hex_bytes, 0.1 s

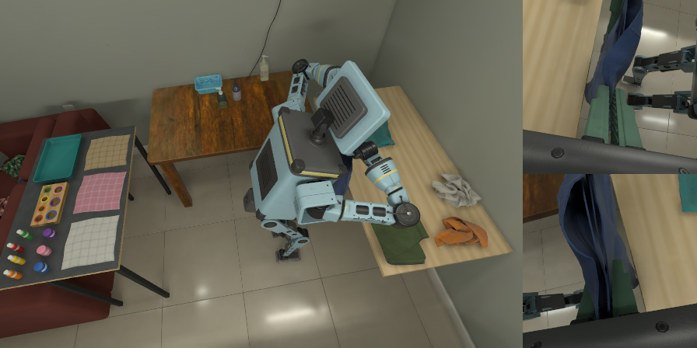R 410 1117 885, -9 74 66, 99 -1 13, 7. L 393 1061 997, 8 82 -57, -99 -1 -14, 5. Base. Camera 2207, -3 83 55, 100 4 0

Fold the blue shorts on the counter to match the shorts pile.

7C381E83980F80280DF127D17E38447F68007EAFFF800800800
